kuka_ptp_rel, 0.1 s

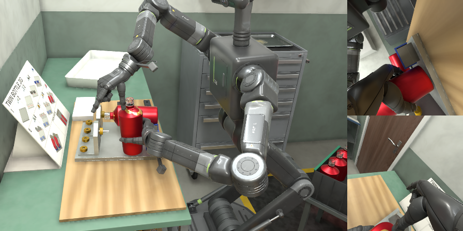R joints 127 5 -115 94 72 -45 77, 519 127 232, 18 10 -98, 86 47 20, 71, tips 15 -12 123, 16 105 124, 6 44 74, -10 40 66, -22 39 59. L joints 45 58 -59 114 128 -32 -152, 443 81 95, 73 -62 -28, 66 75 4, 67, tips 14 -1 124, 20 -83 126, 4 -83 126, -13 -83 122, -28 -88 109. Torso joints 249. Base. Camera 554 1194 762, -21 -86 -46, -98 21 5

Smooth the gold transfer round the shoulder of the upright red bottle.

R: PTP_REL {A1 -0.26, A2 -0.27, A3 -0.02, A4 0.04, A5 -0.51, A6 -0.08, A7 0.55}
R: GRIP(72.4)
L: GRIP(52.7)
